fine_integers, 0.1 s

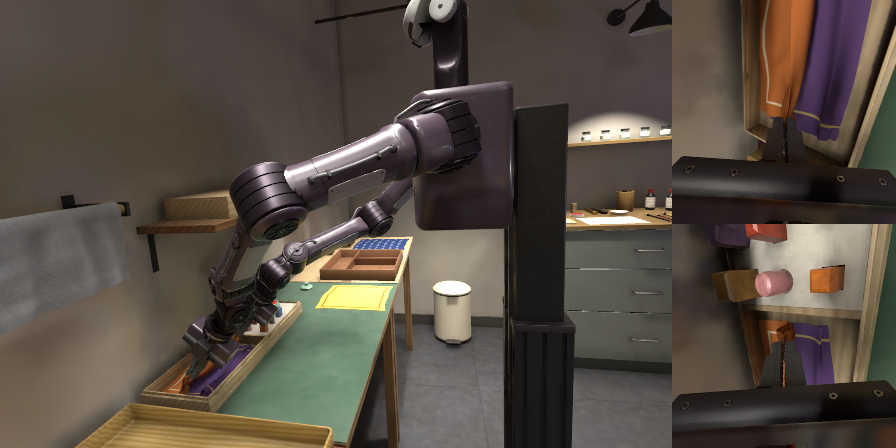R 638 -5 66, 60 0 -80, -80 0 -60, 3. L 638 204 67, 60 0 -80, -80 0 -60, 2. Base. Camera 80 884 519, 27 -95 -17, -96 -26 -7
63759,-455,6612,-18460,18483,-6174,251,63847,20387,6684,-18464,18508,-6204,237,0,0,0

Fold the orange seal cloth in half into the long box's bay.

62684,-422,5584,-18940,18965,-5566,335,62788,20380,5670,-18962,18981,-5608,325,-5,19,4
